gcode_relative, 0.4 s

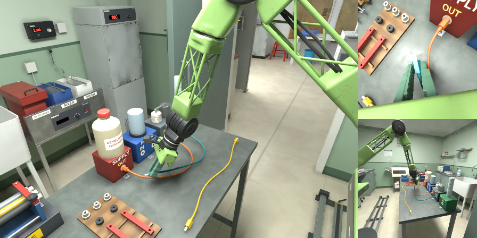R 799 241 66, 31 42 -85, 79 -62 -2, 17. Base. Camera 343 695 662, 50 -71 -49, -82 -57 -2

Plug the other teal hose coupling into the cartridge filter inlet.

G91 G1 X22.7 Y-30.5 Z0.2 A0.4 B0.6 C-15.6 S0.0
